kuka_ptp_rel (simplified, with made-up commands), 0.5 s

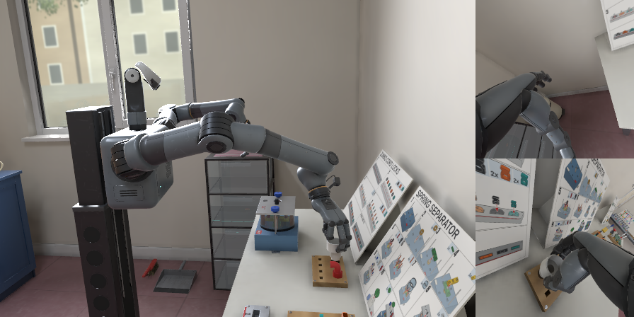R joints 104 42 -121 62 -89 72 -74, 683 -232 74, 0 1 -100, 40 -92 -1, 42, tips 17 17 123, 26 75 125, 6 75 124, -13 41 58. L joints 121 124 -114 123 -104 68 -132, 461 386 213, 0 0 -100, -91 -40 0, 96, tips 17 32 109, 31 -126 110, 6 -127 111, -20 -126 107. Torso joints 580. Base. Camera 479 -1294 573, -7 97 -22, 100 6 -5

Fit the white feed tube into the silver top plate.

R: PTP_REL {A1 11.21, A2 3.11, A3 0.96, A4 8.40, A5 3.50, A6 8.08, A7 0.47}
R: GRIP(27.3)
L: PTP_REL {A1 -0.07, A2 -0.12, A3 -0.12, A4 -0.04, A5 -0.07, A6 -0.15, A7 0.09}
